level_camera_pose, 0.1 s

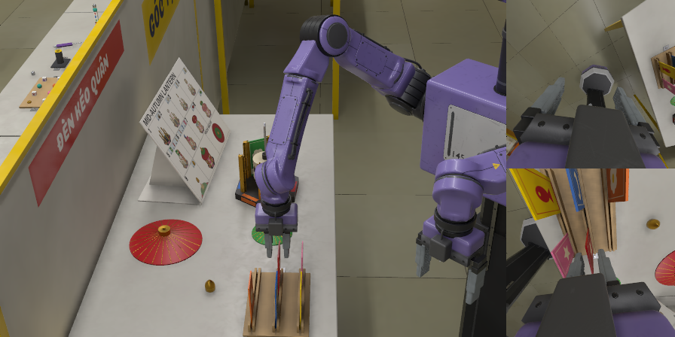R 5 1121 1390, 0 100 0, -100 0 8, 29. L 305 912 1027, 0 100 0, -69 0 73, 94. Base. Camera 1239, -3 54 84, 100 5 0
R501780598500600500400500508029 L576728507500600500431500573094 B500500500

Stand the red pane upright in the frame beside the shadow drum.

R501780598500600500400500508000
